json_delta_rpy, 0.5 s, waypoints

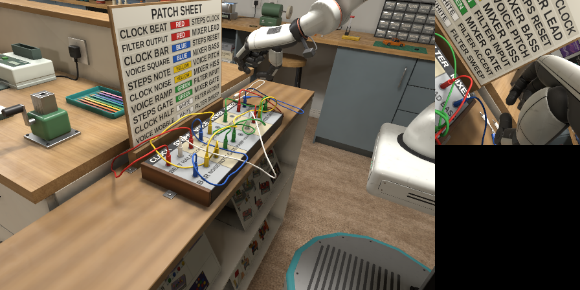R 597 -56 132, 30 -30 -90, 94 27 22, 7, tips 24 46 155, 25 87 157, 9 62 105, -14 57 93, -30 55 84. Base. Camera 245 830 421, 40 -76 -51, -87 -50 6

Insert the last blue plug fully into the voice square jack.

{"arm": {"position": {"x": 17.9, "y": -75.7, "z": -28.1}, "rotation": {"roll": 24.1, "pitch": 3.5, "yaw": -22.0}, "thumb": {"thumb_x": 0.0, "thumb_y": -0.5, "thumb_z": 0.2}, "index": {"index_x": -0.1, "index_y": 0.1, "index_z": 0.1}, "middle": {"middle_x": -0.2, "middle_y": 0.3, "middle_z": 0.5}, "ring": {"ring_x": 0.0, "ring_y": 0.1, "ring_z": 0.8}, "little": {"little_x": 0.3, "little_y": 0.0, "little_z": 0.1}}, "base": {"forward": 0.0, "left": 0.1, "turn_left": 0.0}}
